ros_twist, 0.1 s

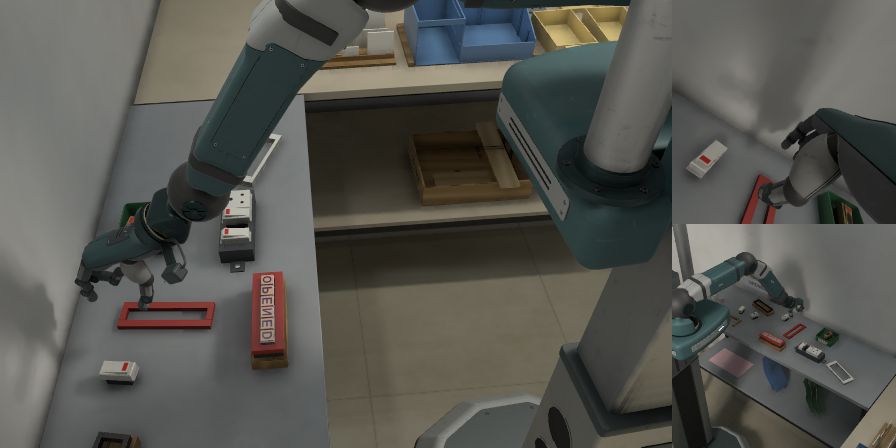R 157 700 86, -4 17 -98, 25 95 16, 38, tips 16 11 124, 15 83 125, 6 43 74. Base. Camera -433 466 779, 70 -10 -71, -16 -99 -2

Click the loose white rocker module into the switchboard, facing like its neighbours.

twist: {linear: {x: -0.152, y: 0.011, z: -0.032}, angular: {x: -0.37, y: 0.19, z: 0.00}}
gripper: {position: 0.037}
thumb: {thumb_x: 0.000, thumb_y: 0.000, thumb_z: 0.000}
index: {index_x: 0.000, index_y: 0.000, index_z: 0.000}
middle: {middle_x: 0.000, middle_y: 0.000, middle_z: 0.000}
cmd_vel: {linear: {x: 0.000, y: 0.000}, angular: {z: 0.00}}
